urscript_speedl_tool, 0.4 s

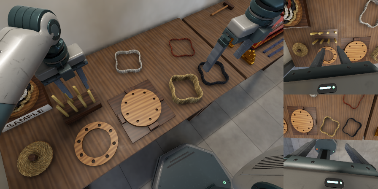R 299 400 342, 0 100 0, 89 0 45, 128. L -201 484 262, 0 100 -1, 79 0 61, 52. Base. Camera 701, 5 89 45, 100 -5 0

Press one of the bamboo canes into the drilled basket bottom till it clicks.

speedl(in_tool([0.000, 0.000, 0.000, 0.00, 0.00, 0.00]), a=5) # right
rq_move(0) # right
speedl(in_tool([0.028, 0.061, 0.070, -0.01, 0.00, -0.27]), a=5) # left
rq_move(203) # left
set_base([0.000, 0.000, 0.000])
